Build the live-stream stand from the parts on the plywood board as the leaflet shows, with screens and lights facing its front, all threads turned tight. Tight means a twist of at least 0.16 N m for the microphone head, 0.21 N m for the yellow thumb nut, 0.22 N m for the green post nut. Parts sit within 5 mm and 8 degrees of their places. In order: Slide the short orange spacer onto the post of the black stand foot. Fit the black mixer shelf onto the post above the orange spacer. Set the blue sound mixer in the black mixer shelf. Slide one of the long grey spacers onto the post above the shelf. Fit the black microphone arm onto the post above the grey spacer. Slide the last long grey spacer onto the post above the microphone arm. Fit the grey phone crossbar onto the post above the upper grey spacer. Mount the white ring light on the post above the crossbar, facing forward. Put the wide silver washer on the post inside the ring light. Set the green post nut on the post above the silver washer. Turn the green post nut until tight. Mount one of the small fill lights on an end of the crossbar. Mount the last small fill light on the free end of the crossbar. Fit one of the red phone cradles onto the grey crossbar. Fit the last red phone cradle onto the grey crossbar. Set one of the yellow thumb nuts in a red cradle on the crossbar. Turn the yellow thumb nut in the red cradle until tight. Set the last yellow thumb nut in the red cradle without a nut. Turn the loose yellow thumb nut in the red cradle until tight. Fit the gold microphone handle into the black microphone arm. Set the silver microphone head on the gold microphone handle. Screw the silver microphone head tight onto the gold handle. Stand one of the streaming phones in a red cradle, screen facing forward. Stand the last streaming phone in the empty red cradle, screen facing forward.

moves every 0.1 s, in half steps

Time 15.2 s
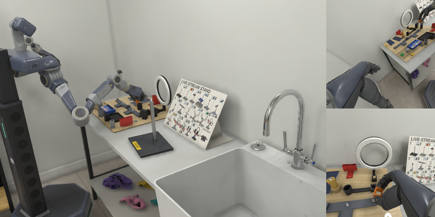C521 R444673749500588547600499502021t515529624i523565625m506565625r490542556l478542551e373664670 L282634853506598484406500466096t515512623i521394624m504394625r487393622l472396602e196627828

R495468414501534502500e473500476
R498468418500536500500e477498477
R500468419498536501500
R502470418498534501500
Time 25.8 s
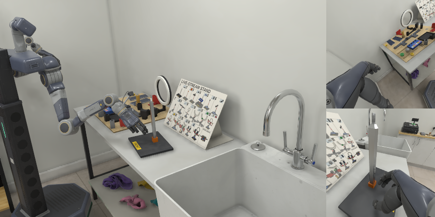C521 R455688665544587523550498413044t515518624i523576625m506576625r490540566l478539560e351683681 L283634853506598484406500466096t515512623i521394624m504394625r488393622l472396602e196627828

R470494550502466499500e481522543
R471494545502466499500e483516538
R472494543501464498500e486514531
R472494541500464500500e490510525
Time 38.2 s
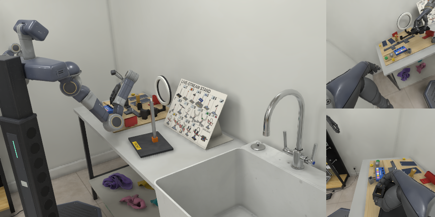C521 R409664742442581496493500600025t515526624i523566625m506567625r490542556l478542551e418675666 L286634789510598486418500442096t515512623i521394624m504394625r488393622l472396602e209627742

R542438478500536500500e522482482
R542440478500536500500e529474471
R539440477500534500500e532470466
R539442477500534500500e529472476
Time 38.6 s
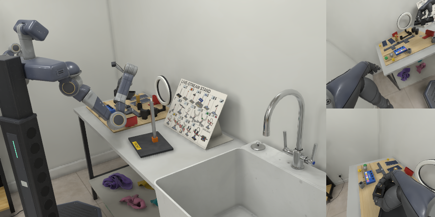C521 R418651738443581513521500598025t515526624i523566625m506567625r490542556l478542551e424670660 L286634789510598486418500442096t515512623i521394624m504394625r488393622l472396602e209627742

R539440477500536500500e525472485
R539440477500536500500e525468487
R539438477500536500500e532458473
R541436476500534500500e535446463
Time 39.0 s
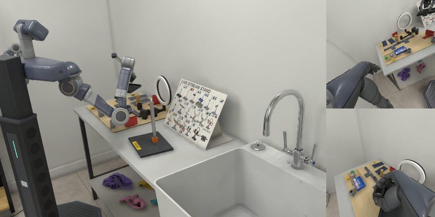C521 R427638734449581528547500588025t515526624i523566625m506567625r490542556l478542551e430662656 L287634789510598486418500442096t515512623i521394624m504394625r487393622l472396602e209627742

R543434476500534500500e533444470
R545430475500536500500e531442477
R547426475500534500500e531428462
R547428475500530500500e527426463
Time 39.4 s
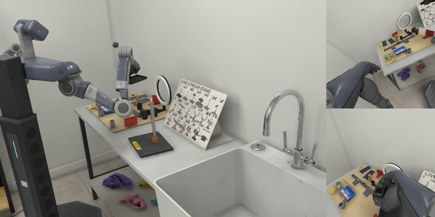C521 R438623729458581540569500573025t515526624i523566625m506567625r490542556l478542551e437648648 L287634789510598486418500442096t515512623i521394624m504394625r488393622l472396602e209627742

R541434476500524500500e521438478
R531448483502516499500e513454488
R522466488500510500500e506464486
R511482493500506500500e503480487
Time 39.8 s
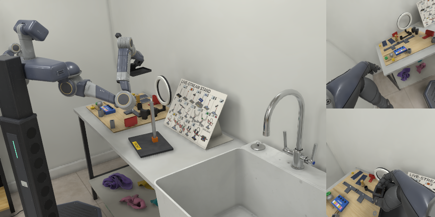C521 R446611726464581546578500563025t515526624i523566625m506567625r490542556l478542551e440637644 L287634789510598486418500442096t515512623i521394624m504394625r487393622l472396602e209627742

hold
hold
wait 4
R498500499
hold
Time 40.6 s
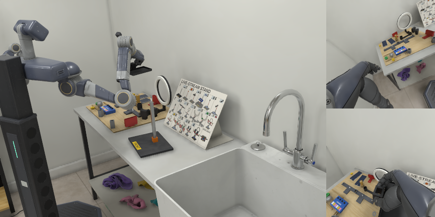C521 R446611726464581546579499562025t515526624i523566625m506567625r490542556l478542551e440636644 L287634789510598486418500442096t515512623i521394624m504394625r488393622l472396602e209627742

hold
hold
B501503497
B503509487
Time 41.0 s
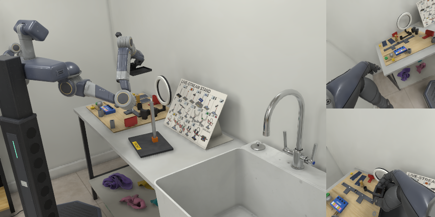C521 R446611725464581547579499561025t515526624i523566625m506567625r490542556l478542551e440636644 L287634789509599486418500443096t515512623i521394624m504394625r487393622l472396602e209627743

B506519472
B509528459
R491496505499500498500 B512536448
B514542439
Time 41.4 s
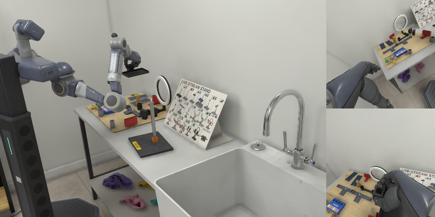C521 R442611718471581551587499550025t515526624i523566625m506567625r490542556l478542551e428636638 L294634803508599485411500455096t515512623i521394624m504394625r488393622l472396602e210627764

B516546432
B517547429
B517547429
B516545432
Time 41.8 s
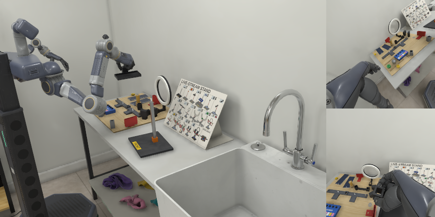C521 R435611707483581556595499530025t515526624i523566625m506567625r490542556l478542551e404636632 L309634822504598483403500475096t515512623i521394624m504394625r487393622l472396602e219627801

B514541438
B512535448
B509528459
B506519472
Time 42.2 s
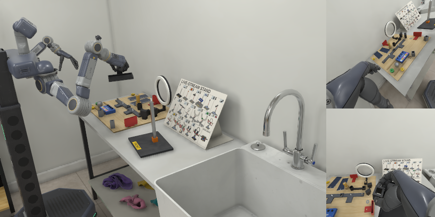C521 R429611701492581558599499515025t515526624i523566625m506567625r490542556l478542551e385636631 L321634833501598482401500490096t515512623i521394624m504394625r487393622l472396602e230627828

B503509486
hold
hold
hold
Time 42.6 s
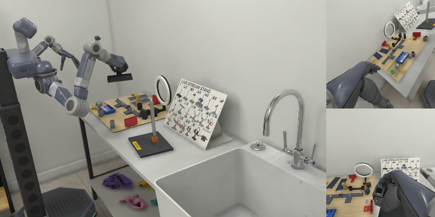C521 R429611699492581558599499514025t515526624i523566625m506567625r490542556l478542551e383636631 L323634833501599483400500491096t515512623i521394624m504394625r488393622l472396602e232627832

hold
hold
hold
hold
